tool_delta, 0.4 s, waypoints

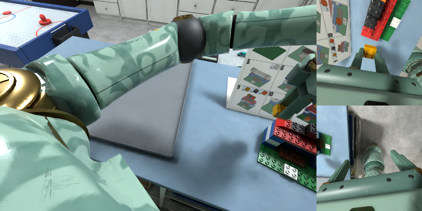R 359 148 -194, 0 100 0, 2 0 -100, 110. L 325 295 229, -1 100 -1, -43 -1 -90, 30. Base. Head 50 51. Camera 444, 0 78 63, 100 0 0

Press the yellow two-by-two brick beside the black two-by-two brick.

R500500500500500500500 L564488505502501515490 B500500500
